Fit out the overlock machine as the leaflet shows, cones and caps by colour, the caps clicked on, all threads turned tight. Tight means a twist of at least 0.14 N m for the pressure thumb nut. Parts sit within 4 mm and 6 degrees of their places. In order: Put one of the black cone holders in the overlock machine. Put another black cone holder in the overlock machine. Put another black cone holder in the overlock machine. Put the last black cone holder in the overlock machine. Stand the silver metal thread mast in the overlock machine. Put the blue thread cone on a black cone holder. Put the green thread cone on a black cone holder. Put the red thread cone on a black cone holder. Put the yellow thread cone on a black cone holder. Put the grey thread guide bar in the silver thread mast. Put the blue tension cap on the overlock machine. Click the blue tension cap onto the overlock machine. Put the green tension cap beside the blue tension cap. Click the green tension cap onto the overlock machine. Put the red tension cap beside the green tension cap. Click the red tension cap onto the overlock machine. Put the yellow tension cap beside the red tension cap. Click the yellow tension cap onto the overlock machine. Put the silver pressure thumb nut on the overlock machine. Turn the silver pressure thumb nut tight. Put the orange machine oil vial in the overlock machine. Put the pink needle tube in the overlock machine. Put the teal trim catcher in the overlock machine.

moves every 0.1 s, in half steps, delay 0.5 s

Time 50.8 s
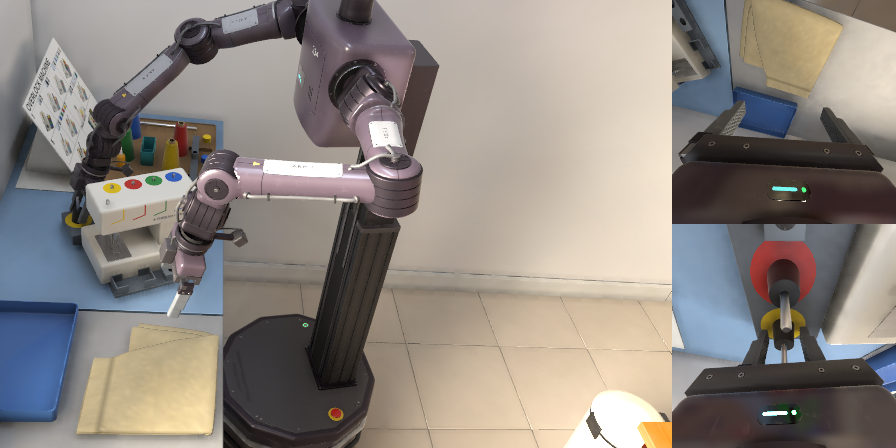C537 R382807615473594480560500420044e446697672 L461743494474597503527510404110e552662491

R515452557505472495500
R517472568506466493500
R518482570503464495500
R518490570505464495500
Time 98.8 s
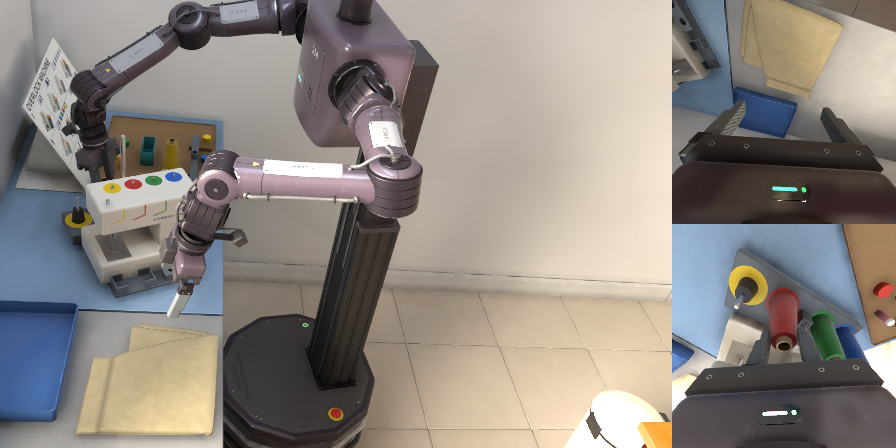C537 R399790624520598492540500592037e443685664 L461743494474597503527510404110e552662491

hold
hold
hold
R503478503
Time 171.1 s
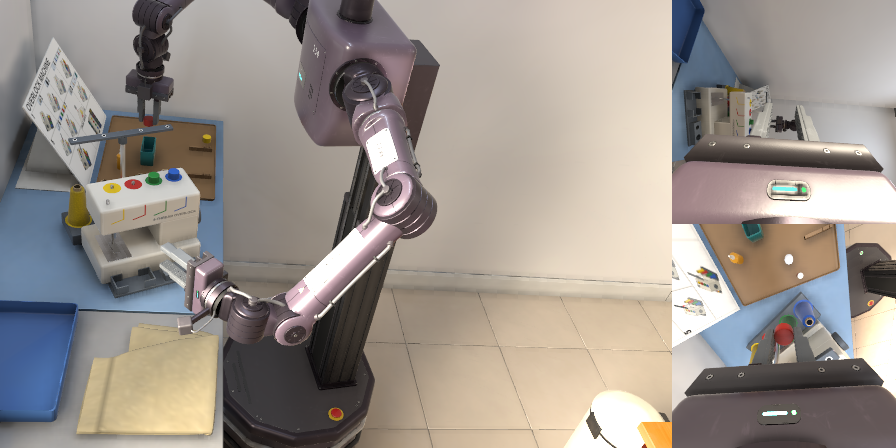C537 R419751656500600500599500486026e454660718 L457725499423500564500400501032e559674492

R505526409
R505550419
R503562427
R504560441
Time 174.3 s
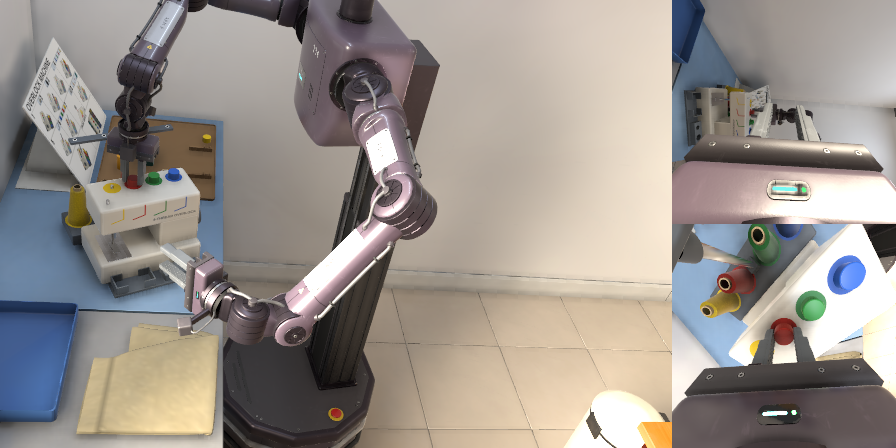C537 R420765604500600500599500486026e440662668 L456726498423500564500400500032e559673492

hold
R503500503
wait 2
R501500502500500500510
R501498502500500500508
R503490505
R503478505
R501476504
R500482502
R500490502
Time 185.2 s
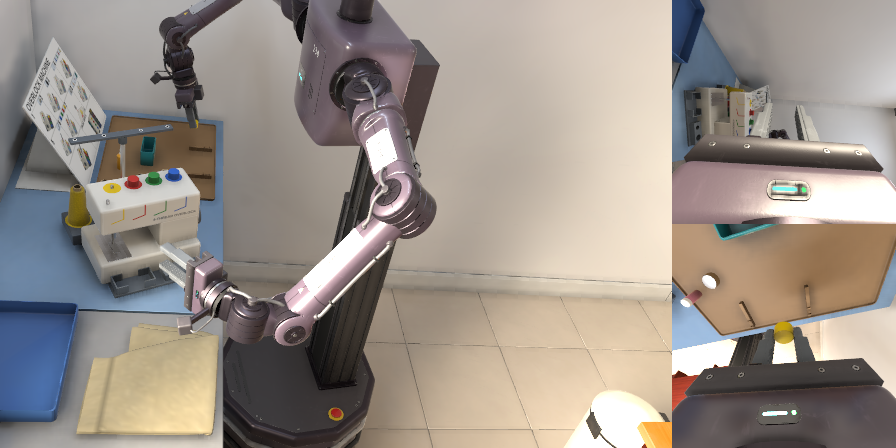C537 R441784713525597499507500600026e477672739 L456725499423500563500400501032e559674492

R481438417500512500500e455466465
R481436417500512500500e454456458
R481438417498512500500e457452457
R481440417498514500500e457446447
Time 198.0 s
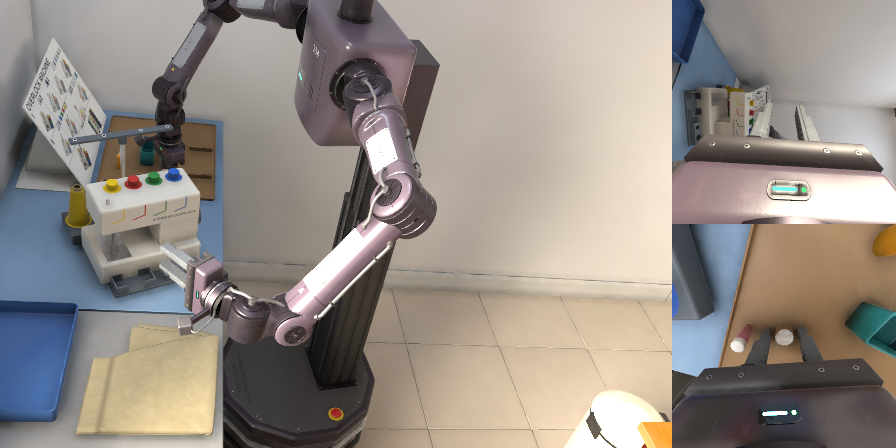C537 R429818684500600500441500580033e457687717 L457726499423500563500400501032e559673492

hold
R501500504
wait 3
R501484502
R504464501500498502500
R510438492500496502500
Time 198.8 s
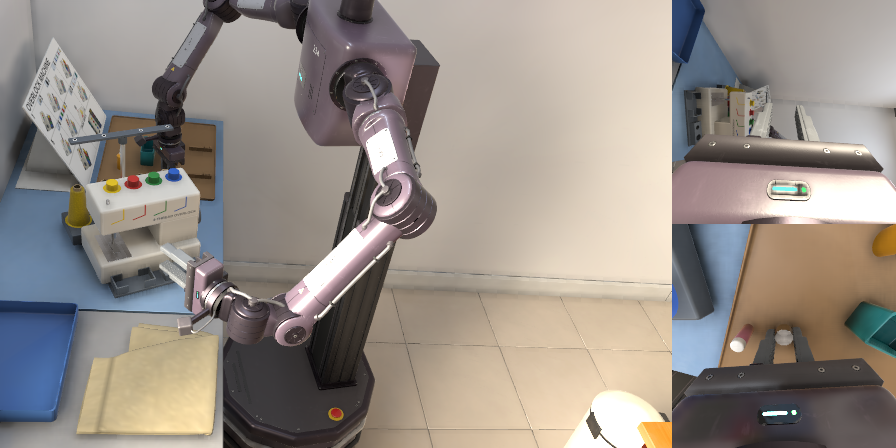C537 R429818684500600500441500581025e457687717 L457726499423500563500400501032e559673492

R522418487500494500500
R530406476500492500500
R538404470500488500500
R541404467500486498500
R541406465500488498500
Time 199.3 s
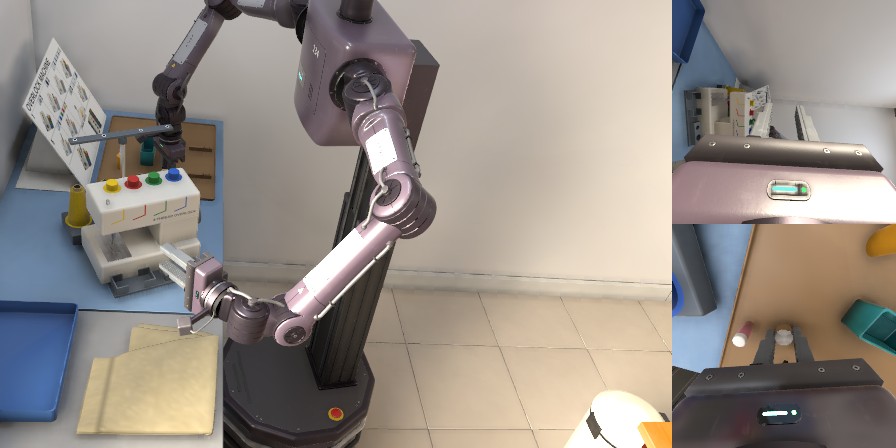C537 R429813684499600500440499580025e459683722 L456726499423500564500400501032e559673492

R541410456500486500500
R545418449500484498500
R546430437500480498500
R545440424500478500500e455480456
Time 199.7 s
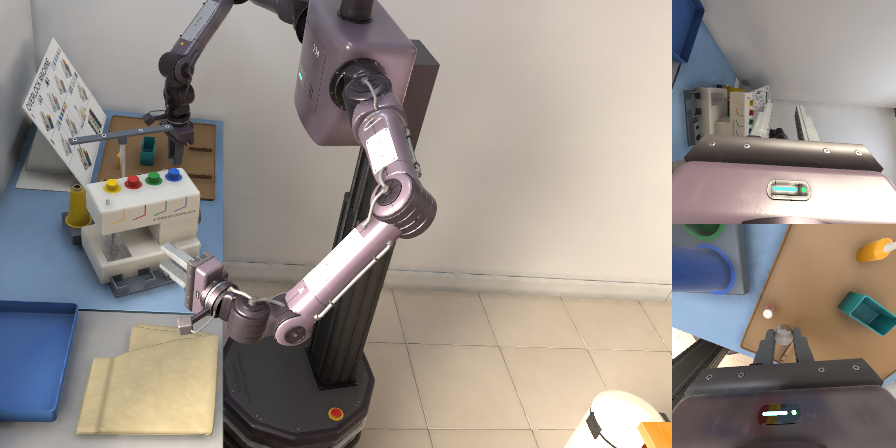C537 R435795679499600500435499576025e463676728 L457725499423500564500400501032e559673492

R535450414500478500500
R522456407500476498500
R504460404500476498500
R484462404498476500500e446468405
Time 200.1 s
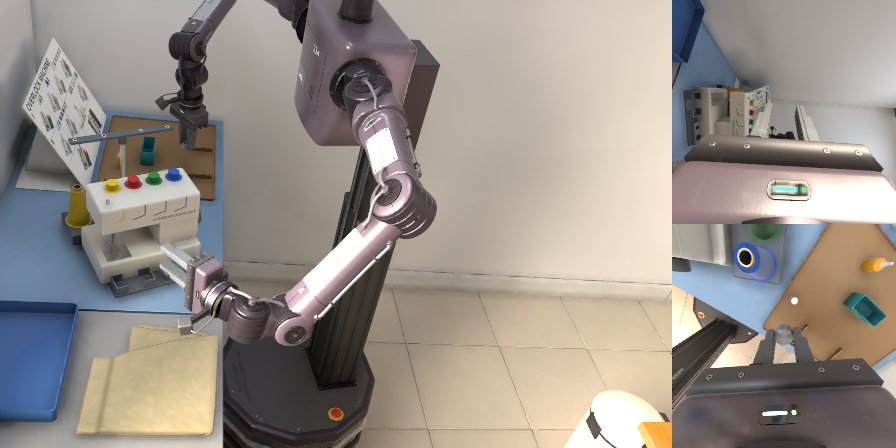C537 R444775669499600500427499568025e466670731 L457725499423500564500400501032e559673492

R466466408498474500500e457458405
R455470413500474500500e466466408
R444480415500474500500e474482412
R435488417498474501500e481490415
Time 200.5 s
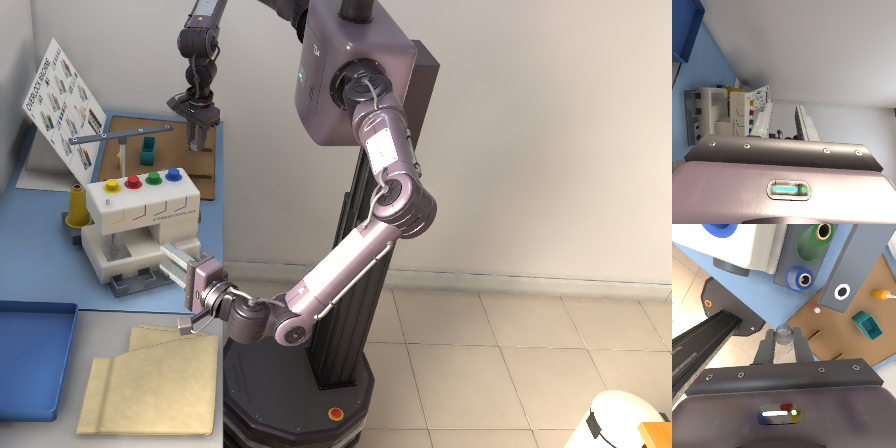C537 R451762648500600501415499552025e451666713 L456726498423500563500400500032e559673492

R433494420498474501500
R430496422500474502500
R432498422500474500500
R435500421500474500500
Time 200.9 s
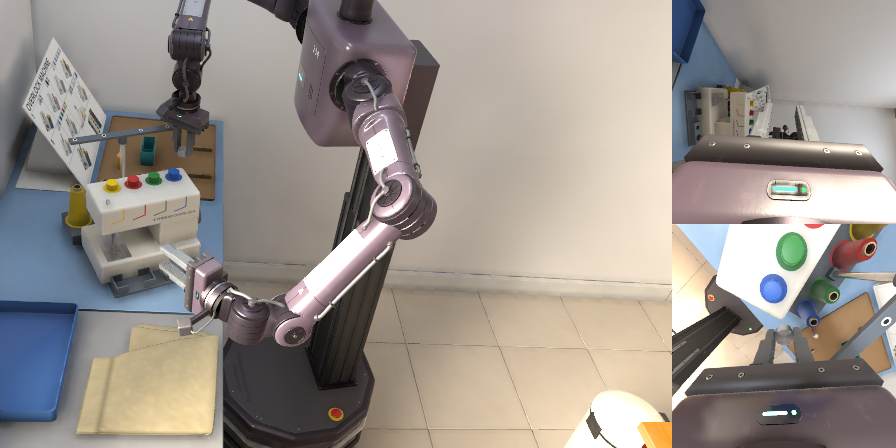C537 R442755627500600501406500535025e443659693 L457726498423500563500400500032e559673492

R437502417500474502500
R446504417498476501500
R460510427498480501500
R475518443500484502500
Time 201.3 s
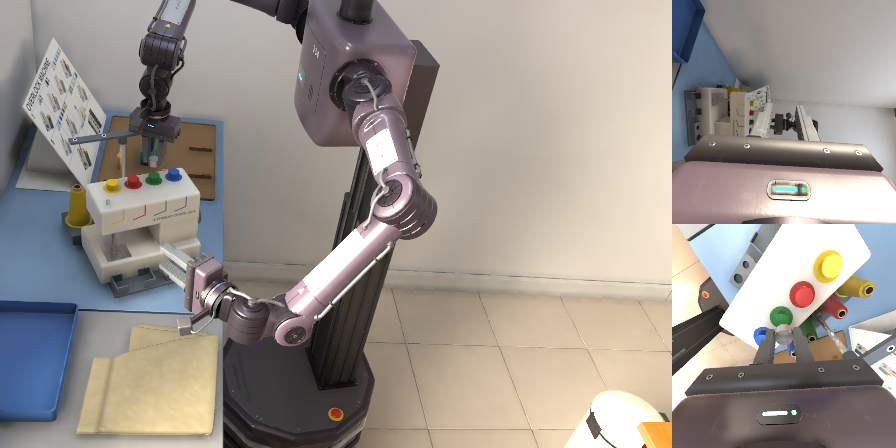C537 R429754611500600500402500518025e441658679 L456726498423500563500400501032e559673492

R486518464500490502500
R492514480498494501500
R497508493
hold
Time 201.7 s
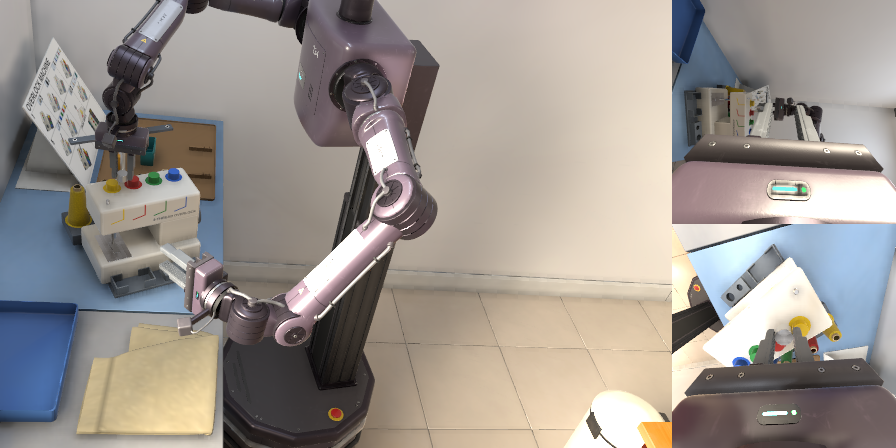C537 R414756590501600500400501496025e444661651 L456726498423500563500400500032e559673492

hold
R503498503
hold
R505502505502500500500
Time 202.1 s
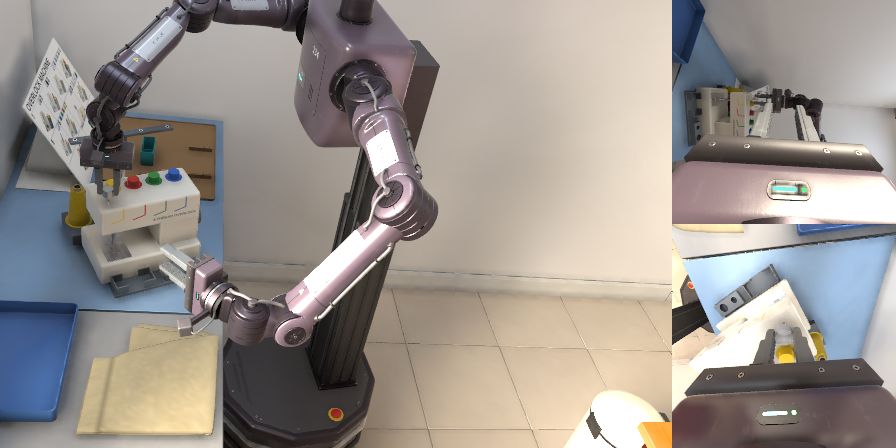C537 R410760582500600500401500489025e447664643 L457726498423500564500400500032e560673492

R504508507
R504510507
R503508507
R503508505
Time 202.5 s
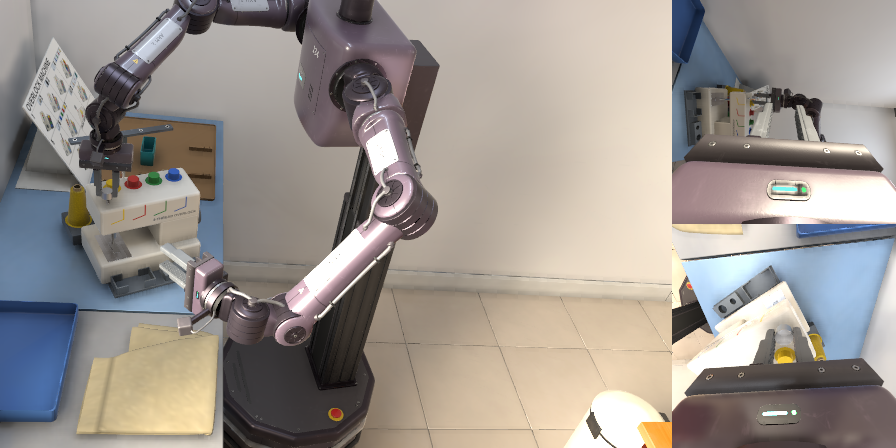C537 R410760581500600500401500489025e447664643 L456726498423500563500400501032e560673492

R503508503
R503508503
R503506505
R503506505
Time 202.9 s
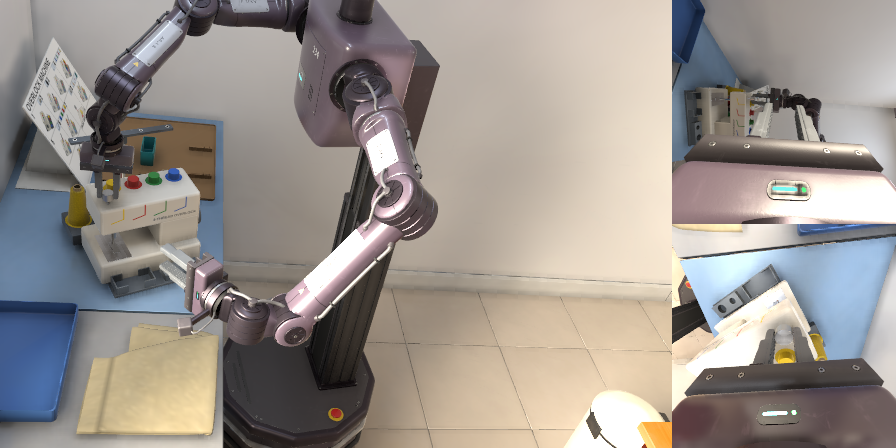C537 R411761582500600501401500489025e447665642 L457726498423500564500400500032e560673492

R505508505
R503498505
hold
hold
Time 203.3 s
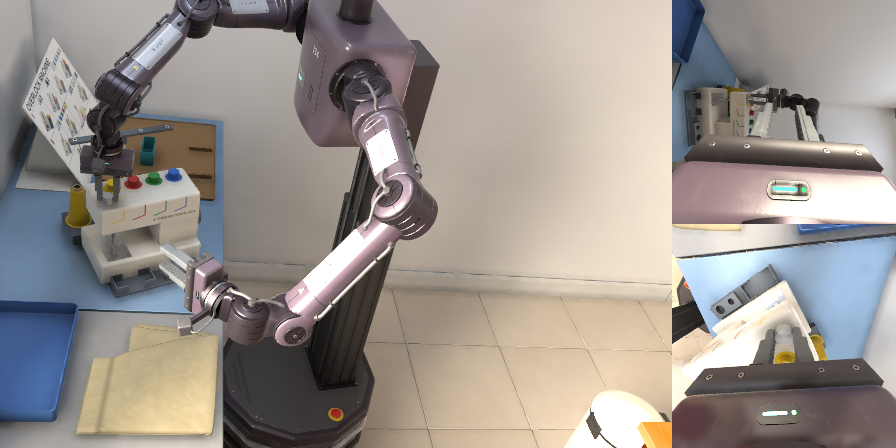C537 R410763582500600501401500489025e447666642 L456726498423500564500400500032e560673492

hold
hold
hold
R505498505500542500500
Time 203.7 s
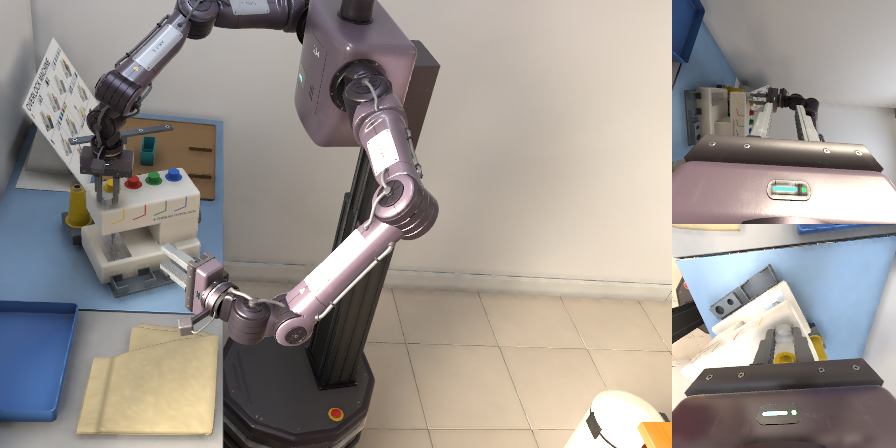C537 R410764582499600500401499489025e447667641 L457726498423500563500400501032e560673492

R505498505500586500500
R505498505500602500500
R503498505500602500500
R503498505500602500500e509514490
R503498505500602500500
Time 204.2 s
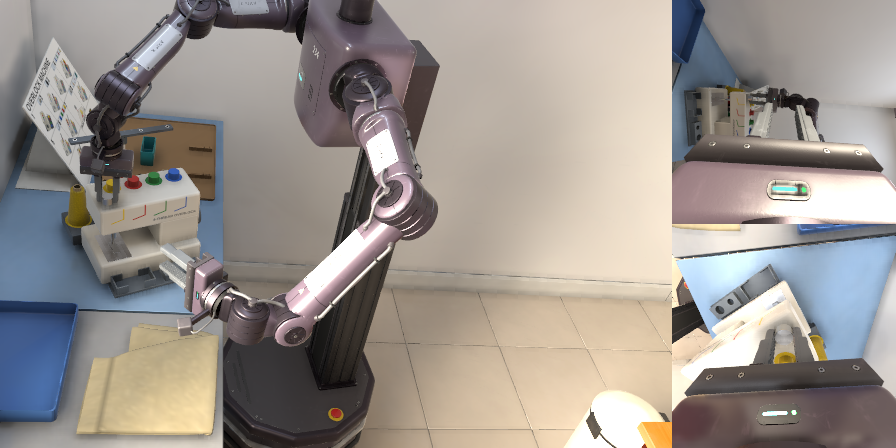C537 R410764582499600500400499493025e447667642 L457726498423500564500400500032e560673492

R503498505500602502500e506508493
R503498505500602502500e506500493
R503498505500602500500e507500487
R503498505500602500500e507502487
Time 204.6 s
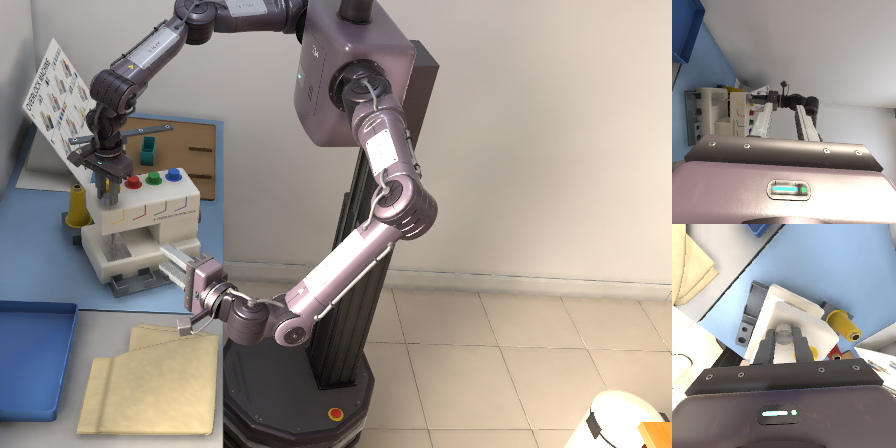C537 R410764582500600501417499556025e447671642 L456726498423500564500400500032e560673492

R503498505500602502500e504502491
R503498507500602502500e502498490
R503498507500602500500
R503498507500602500500e505506487
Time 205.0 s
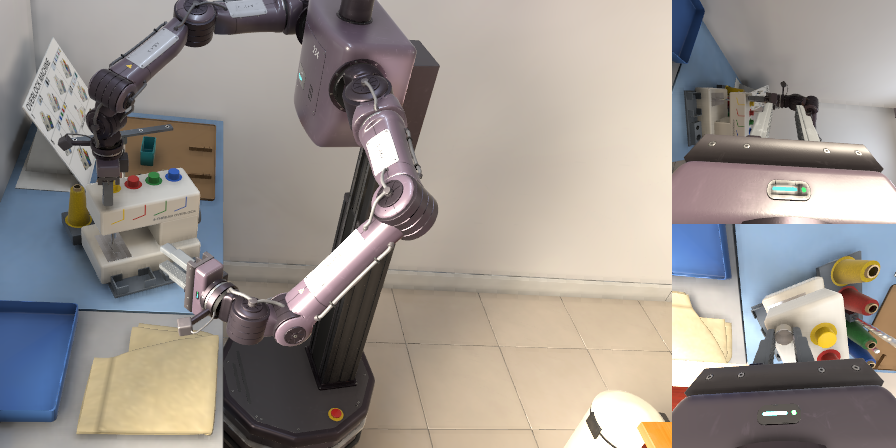C537 R410764582500600500481499598025e447672642 L456726498423500564500400500032e560673492

R503498507500602500500e505500487
R503498507500602500500e505502489
R503498507500602502500e502504492
R504498507500602502500e502504490
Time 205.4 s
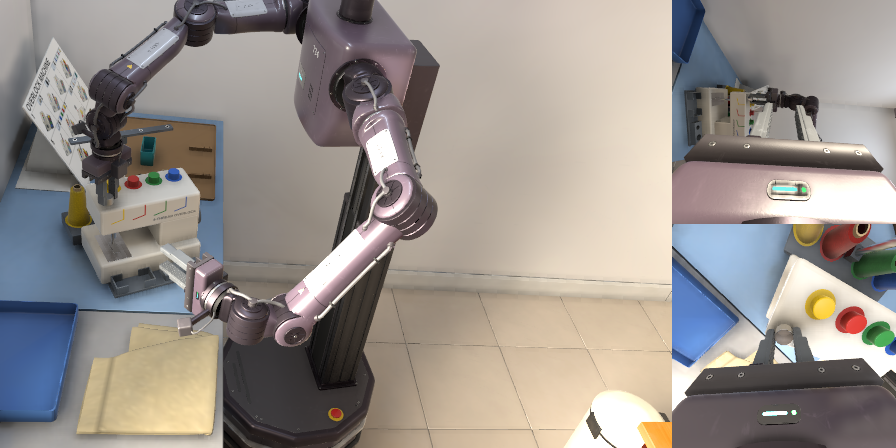C537 R410764582500600501563500578025e447672642 L457726498423500564500400500032e559673492

R504498507500602500500e507504487 Le490506498
R504498507500602500500e505502487
R505498505500602500500e505502487
R505498505500602500500
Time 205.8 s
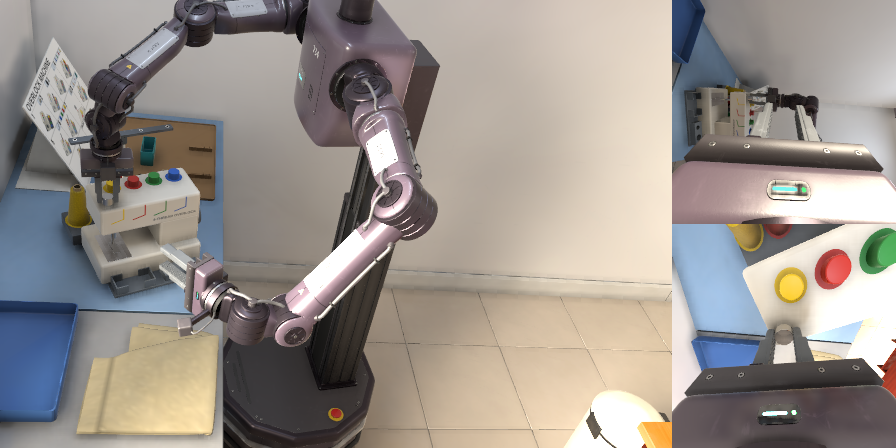C537 R410764581500600500598500520024e447672642 L457726498423500563500400500032e559673492

R505498505500602500500e505506487
R505498505500596500500
R505498505500560500500
hold
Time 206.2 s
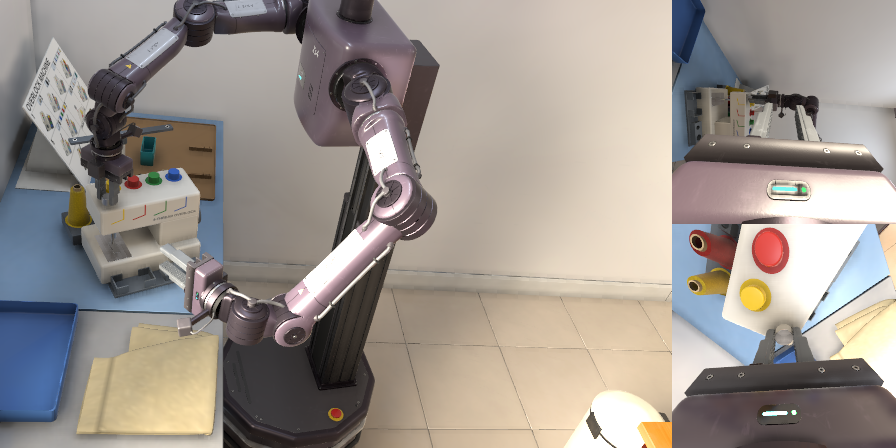C537 R410764582500600500584501446024e447672643 L457726498423500564500400500032e559673492

hold
hold
R505498505500498500515
R505498505500490500500
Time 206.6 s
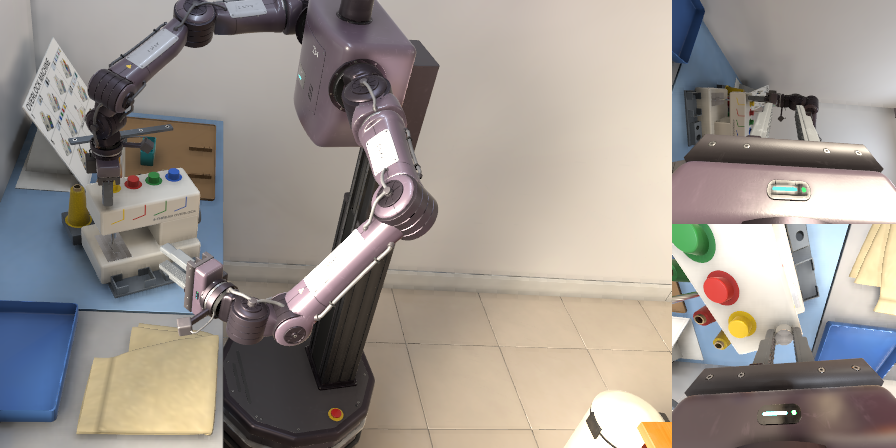C537 R410764582500600501518501402024e447673643 L456726498423500564500400500032e560673493

R505498505500456500500
R505498505500420500500
R503498505500402500500e506480485
R501498502500400498500
R501498502500400498500
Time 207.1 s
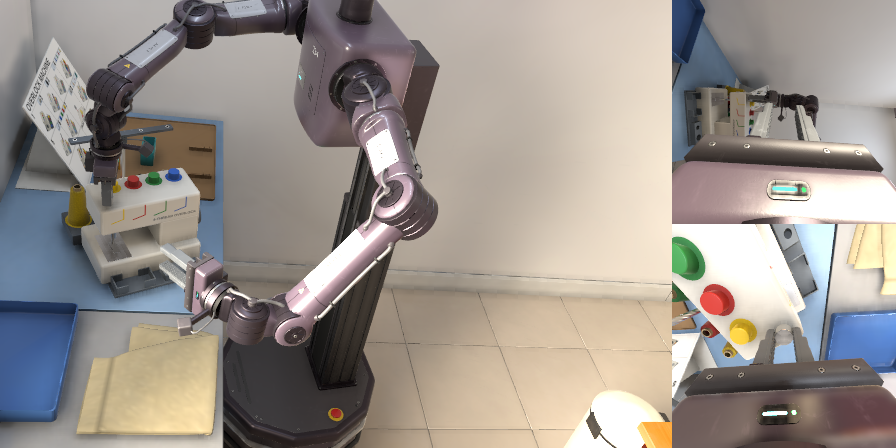C537 R410764582500600501515501401024e447673643 L456726498423500563500400500032e560673493

R503500503500400500500
R503498505500398500500e505476487
R503498505500398500500
R503496505500400500500e507492489
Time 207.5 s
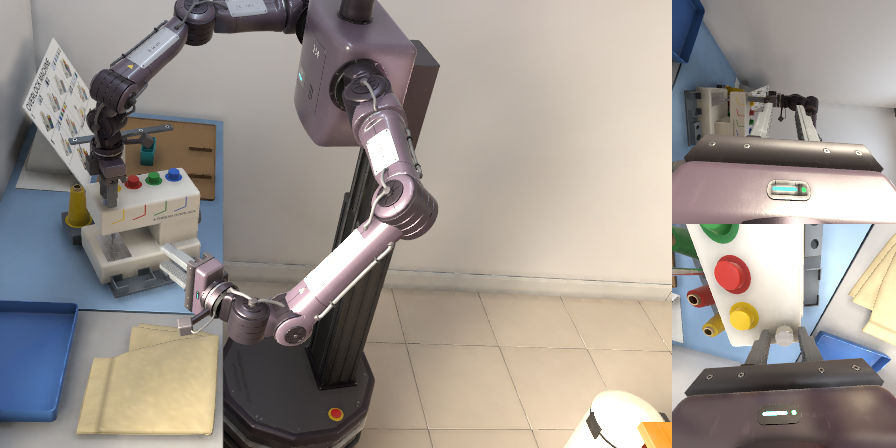C537 R411764582500600501569501427039e448669641 L457725498423500563500400501032e559673492

R503496503500400500500e502504492
R501500504500400500500e504508493
R501500504500400500500e506508493
R503498503500400498500e503506488
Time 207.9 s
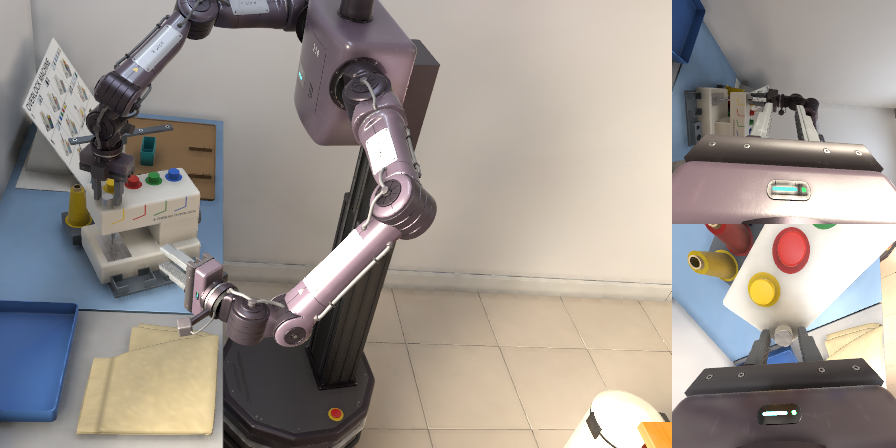C537 R410764582500600501599500486039e448665641 L456726498423500563500400500032e559673492

R503498503500400498500e503506488
R503498503500398500500e504504491
R503498505500398500500e502504492
R501498504500400500500e502508492
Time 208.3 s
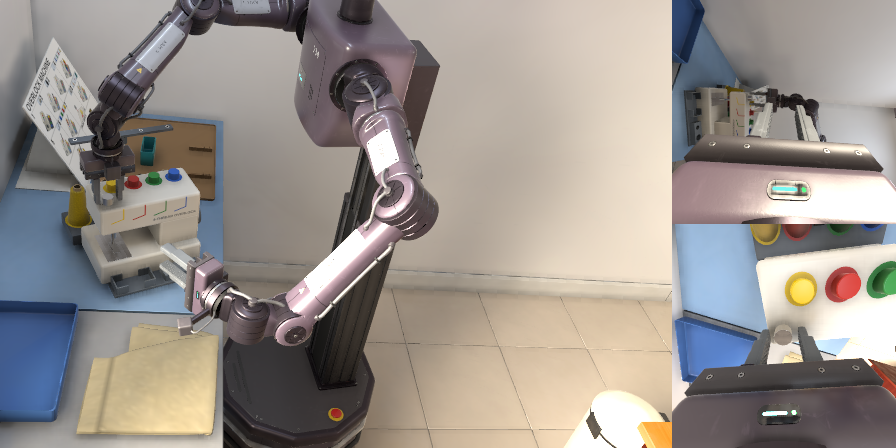C537 R410764582500600501581500559039e448664640 L457726498423500564500400500032e560673493

R501500504500400500500
R501498502500400500500e504502491
R503498503500400500500e503512495
R503500505500400498500
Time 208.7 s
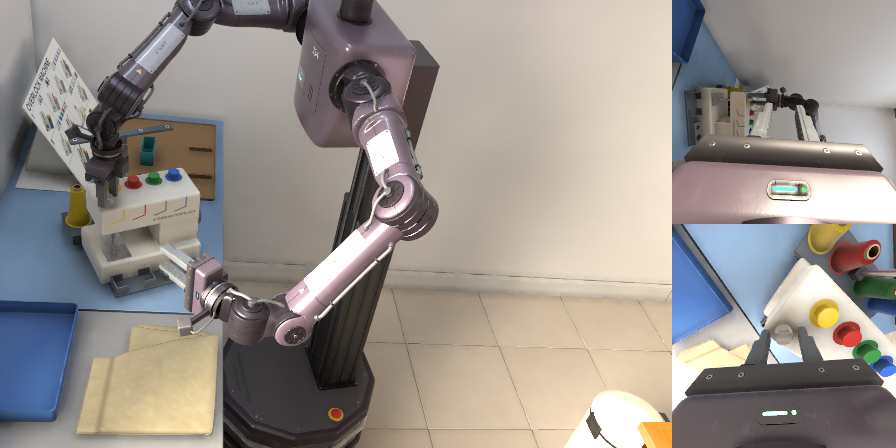C537 R411764582500600501507499600039e448664640 L457726498423500564500400500032e560673493

R503498505500398498500e502504490
R503496503500398500500e501508494
R503500505500400500500e503508495
R501498504500400498500e503504488
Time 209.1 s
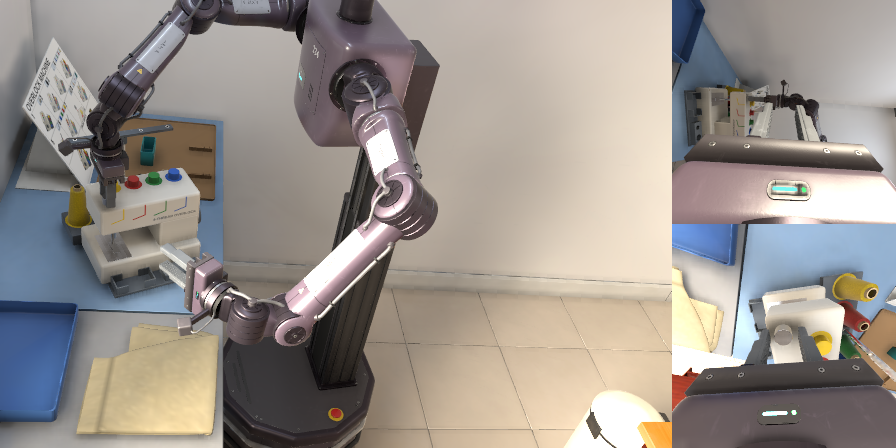C537 R410764582499600501443499582039e448663640 L456726498423500564500400500032e560673492

R501498504500400498460e505506489
R503498503500398500500e502504492
R503500503500406500500
R503498505500442500500
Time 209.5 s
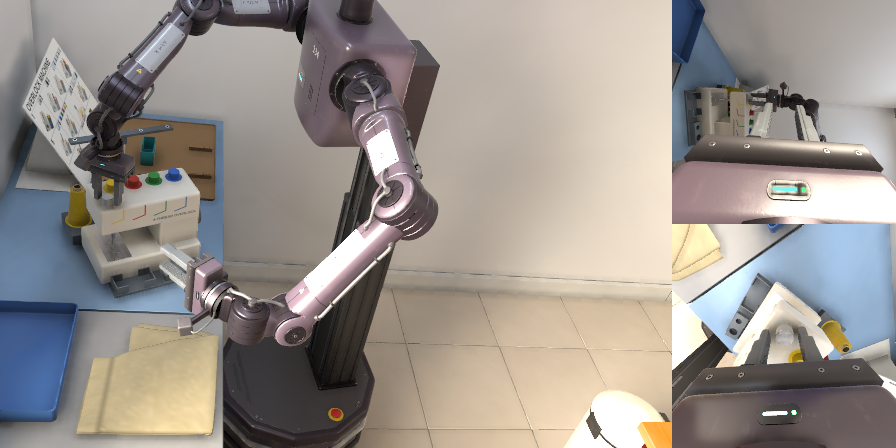C537 R411764582499600501400499510039e448664640 L457726498423500563500400500032e560673492

R503498505500480500500
hold
hold
hold
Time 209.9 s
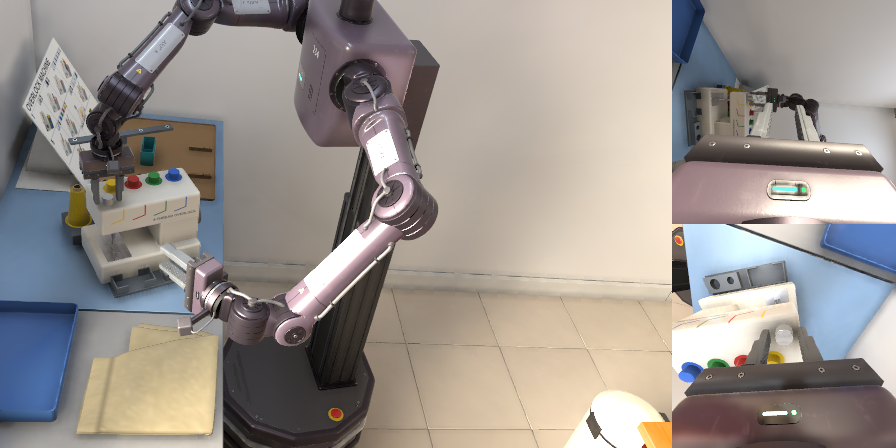C537 R410764582499600501416500445034e448664640 L457726498423500564500400500032e560673492

hold
R503498505500546500500
R503498505500590500500
R503498505500606500500
R503498505498606500500
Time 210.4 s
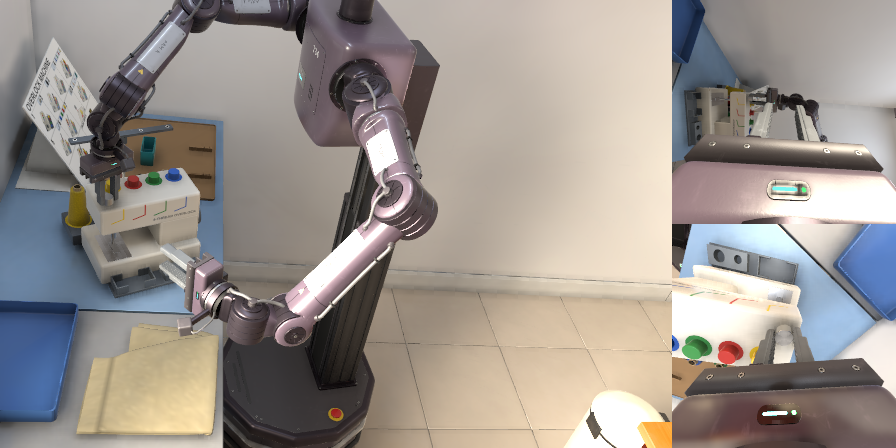C537 R410764582499600501433500426024e448662640 L457726498423500564500400500032e560673492

R503498505500606502500
R503498505500606502500
R503498505500606502500
R503498505500608502500
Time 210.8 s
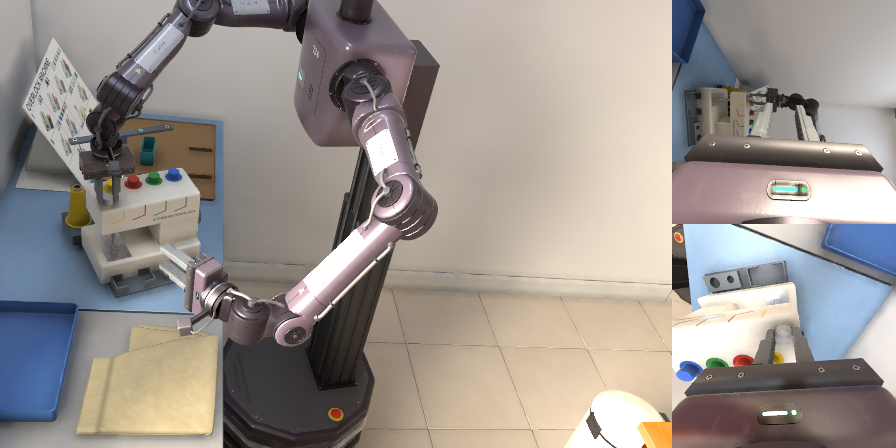C537 R410764582500600501408500461024e448665640 L456726498423500564500400500032e560673492

R503498505500606502500e506508493
R503498505500606502500e505500489
R503498505500606500500e507502487
R503498505500608500500e507502487
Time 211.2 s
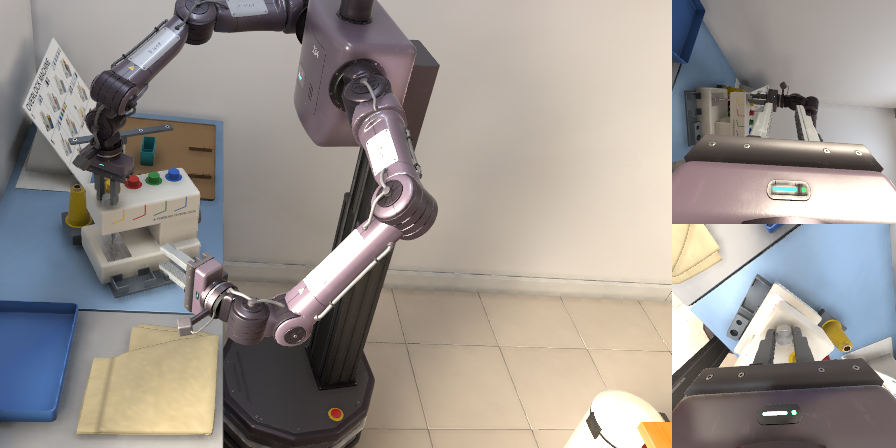C537 R410764582500600501409500540024e447670642 L456726498423500564500400500032e560673492

R503498505500608502500
R503498503500606502500e506506491
R503498503500606500500e510500486
R503498503500606500500e510498486
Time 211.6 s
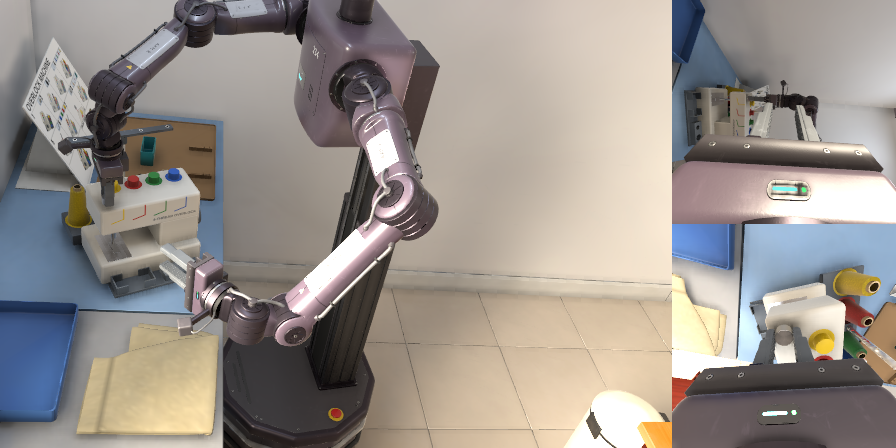C537 R410764582500600501476499597024e447672642 L457726498423500563500400500032e560673493

R503498505500608502500e504502493
R503498505500608502500e502502490
R503498505500606500500e507504489
R503498503500606502500e505502487
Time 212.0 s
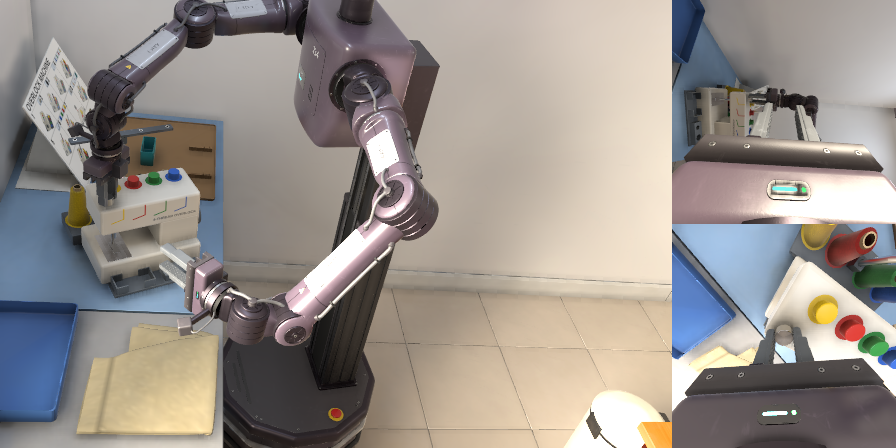C537 R410764582500600501546499589024e447673642 L456726498423500564500400501032e560673493

R503498503500608502500e506504491
R503498503500606502500e507502489
R503498503500606502500e506504491
R503498503500608502500e506504491
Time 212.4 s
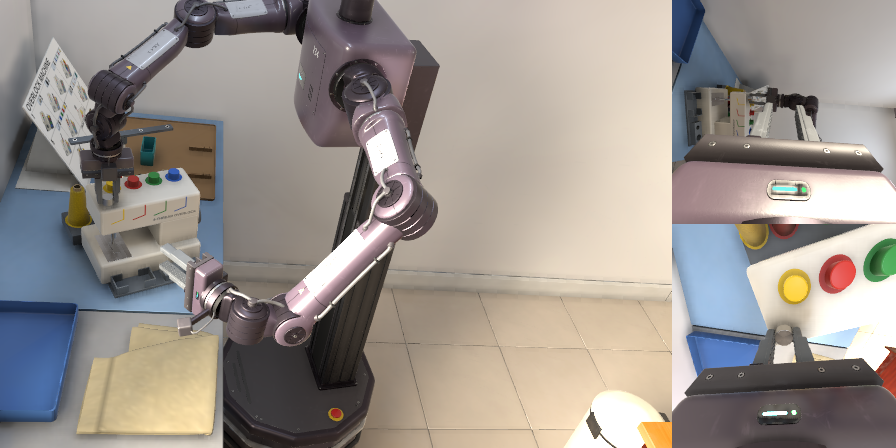C537 R410764582500600501596500527024e447672642 L456726498423500564500400500032e560673493

R503498503498608501500e501504494
R503498503500600502500
R503498505500560500500
R503498503498520500500
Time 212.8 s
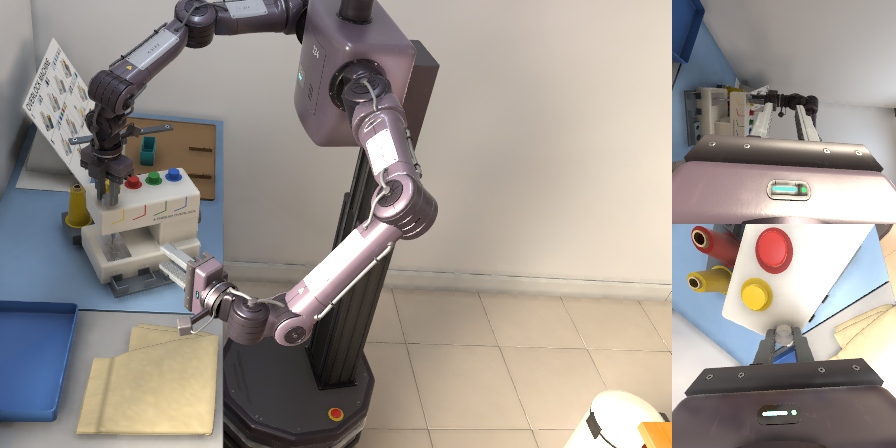C537 R410764582500600501580501440024e448672642 L456726498423500564500400501032e560673492

hold
hold
R503498503500500500500
hold
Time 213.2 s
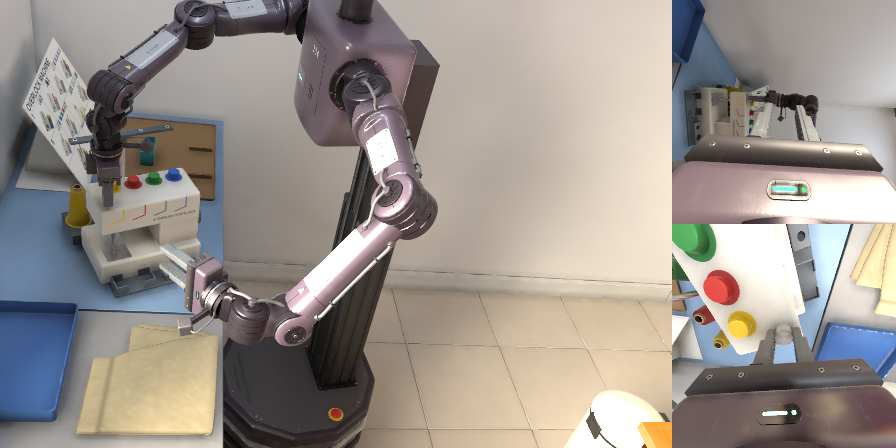C537 R410764582500600501526501403024e448674642 L457726498423500563500400500032e559673492

R503498503498500500515
R503498503500498500500
R503498503500474500500
R503498503500434500500
R503498505500406500500e504478491
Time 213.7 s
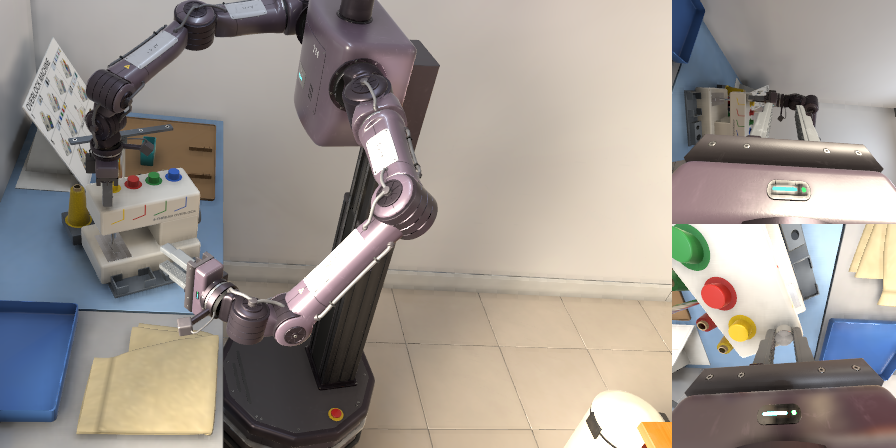C537 R410764582500600501524501403024e448674642 L457726498423500564500400500032e559673492

R503498505500394500500
R501498506500394500500
R503498505500394498500
R503498505500394498500
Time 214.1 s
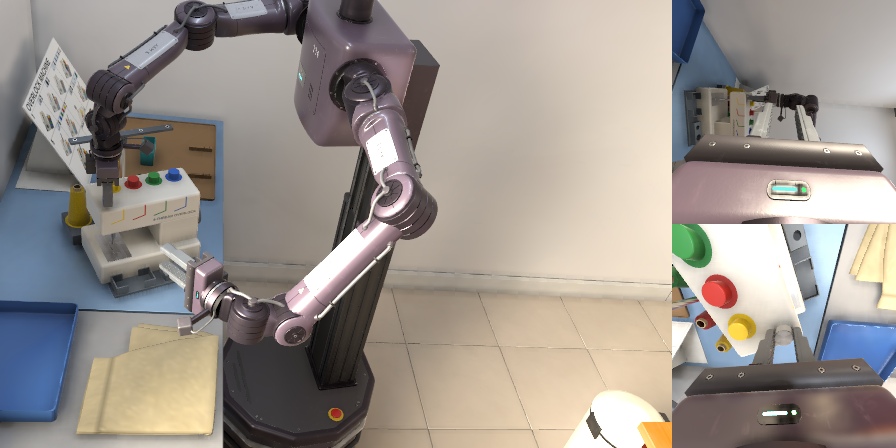C537 R411764581500600501532501405033e448674641 L456726498423500563500400500032e559673492

R501498504500394500500
R503498505500394500500
R503498503500394500500e502498490
R503498503500394500500e504508493
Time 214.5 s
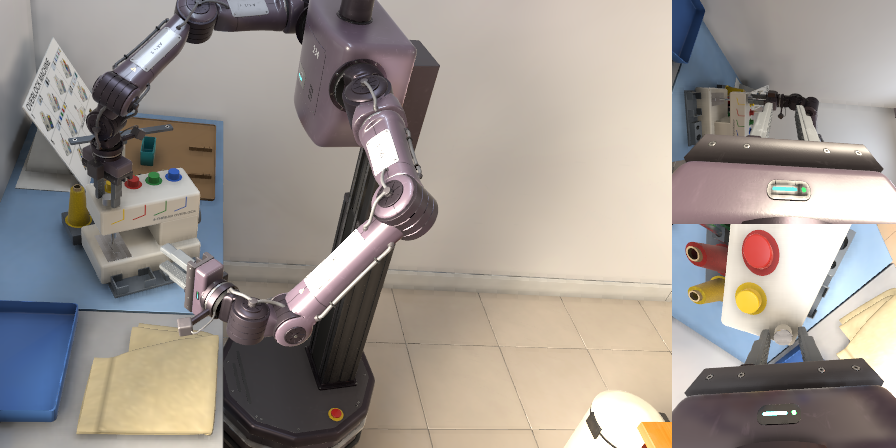C537 R410764581499600501589501454039e448668641 L457726498423500564500400500032e560673492

R503498505500394498500e502506490
R501498504500394498500e502506490
R501498504500394500500e504506493
R501498504500394500500e504504491
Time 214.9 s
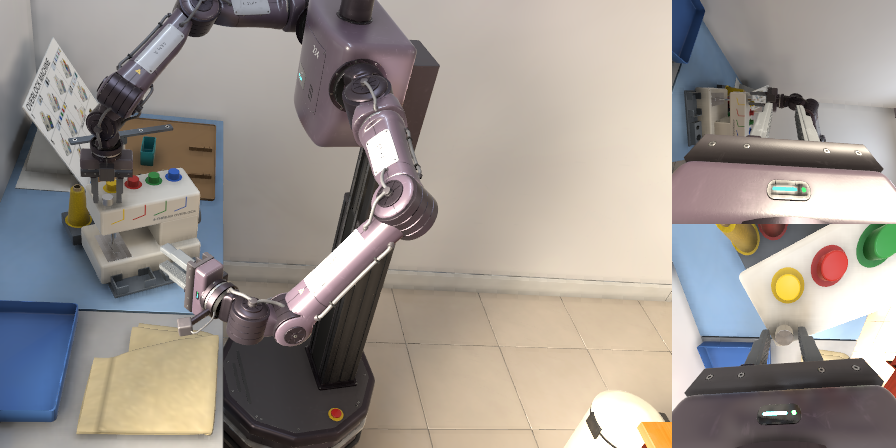C537 R410764582500600501594500533039e448664640 L456726498423500563500400500032e560673492

R503498505500394500500e501506494
R503500503500394500500
R503498505500394498500e502506490
R503498503500394498500e502510490
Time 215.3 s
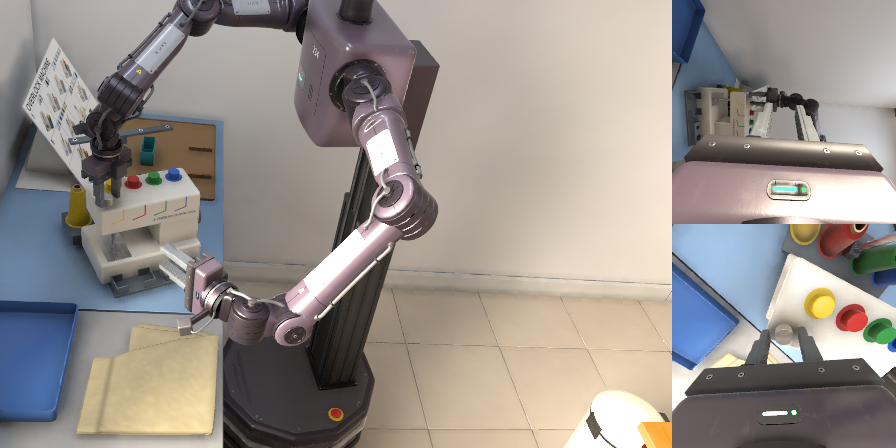C537 R410764582500600501541499591039e448664640 L456726498423500564500400500032e560674493

R503500505500394498500e502508490
R501498504500394500500e506504491
R501498504498394500500e505504495
R503500505500394500500e504504493
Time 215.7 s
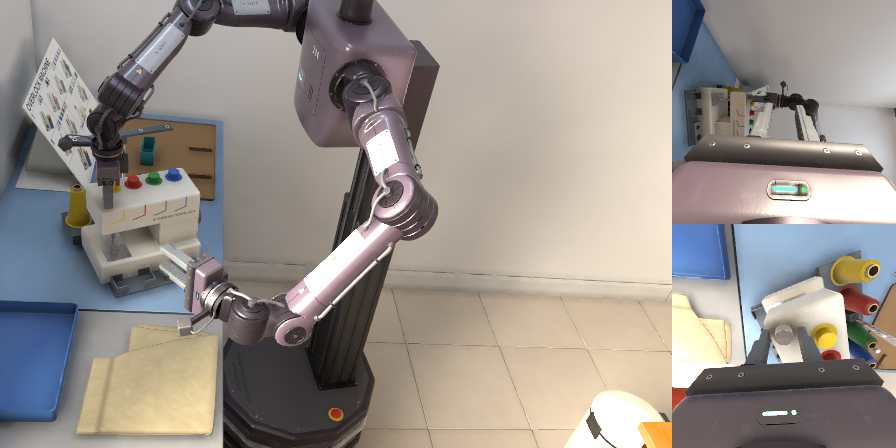C537 R410764582499600501462499593039e448664640 L457726498423500564500400500032e560673492

R503498505500394500500e504504493
R503498503500394498460e505508489
R501498502500394498500e503504486
R503498503500418500500
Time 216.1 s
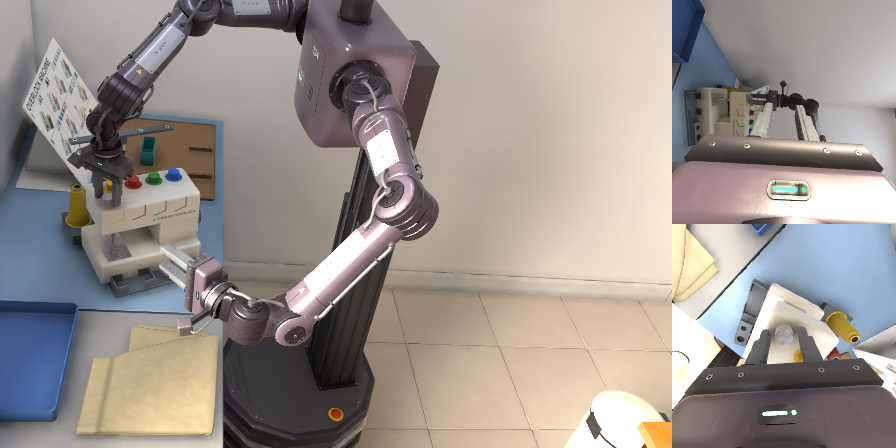C537 R410764582500600501404499527039e448664640 L457726498423500564500400501032e559673492

R503496505500460500500
R503498505
hold
hold
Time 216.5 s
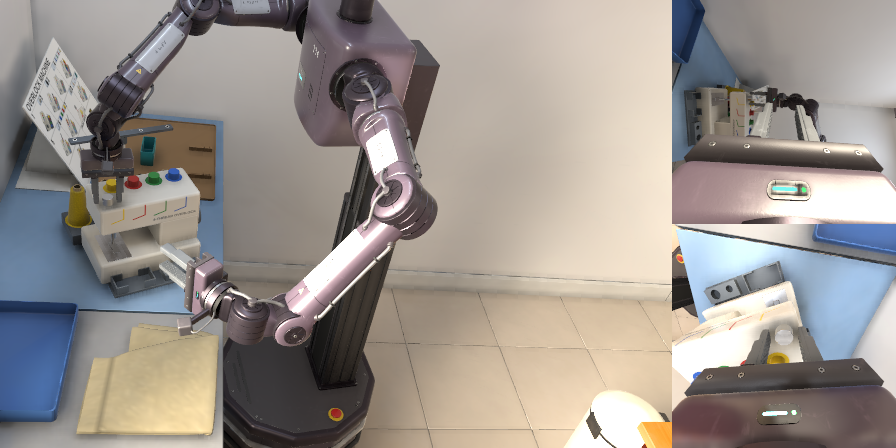C537 R410764582500600501410500457039e448664640 L456726498423500563500400501032e559673492

hold
hold
hold
hold
